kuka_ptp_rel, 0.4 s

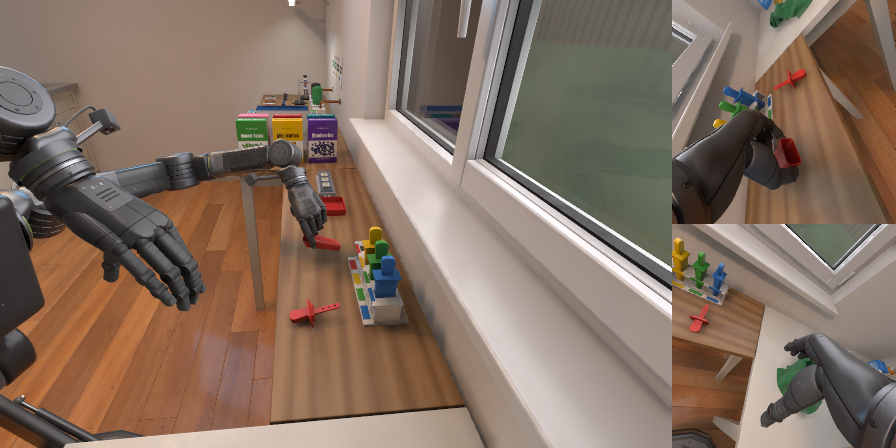R joints 131 12 -82 101 -94 98 -92, 434 47 262, 0 0 -100, 100 0 0, 96, tips 15 -12 123, 21 106 124, 4 106 125, -13 107 122, -28 104 102. L joints 58 78 -35 82 108 -73 -64, 505 493 66, 20 8 -98, -54 84 -4, 26, tips 15 -17 125, 15 -72 125, 6 -45 63, -10 -42 56, -22 -41 51. Torso joints 183. Camera 723 -244 539, -17 86 -49, 98 21 2

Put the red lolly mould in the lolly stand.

R: PTP_REL {A1 0.02, A2 0.01, A3 0.02, A4 0.05, A5 0.02, A6 0.02, A7 0.04}
L: PTP_REL {A1 12.23, A2 -8.20, A3 -0.49, A4 -12.04, A5 -5.49, A6 -11.01, A7 20.54}
L: GRIP(10.8)
